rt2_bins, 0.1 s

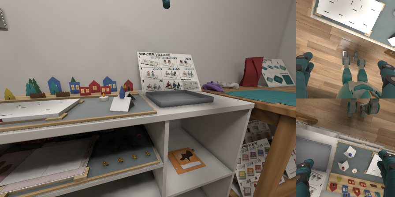R 393 -193 305, 0 0 -100, 0 100 0, 126, tips 0 -75 146, 12 74 147, -12 74 147. L 451 139 291, 0 0 -100, 0 -100 0, 126, tips 0 75 145, 12 -74 147, -12 -74 147. Base. Head -34 14. Camera 166 -55 126, 80 -55 -25, -57 -82 0

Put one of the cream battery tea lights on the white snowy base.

0 128 128 128 128 128 128 0 128 128 128 128 128 128 128 128 128 128 128 128 128 128 128 0 128 128 128 128 128 128 128 128 128 138 135 130 128 128
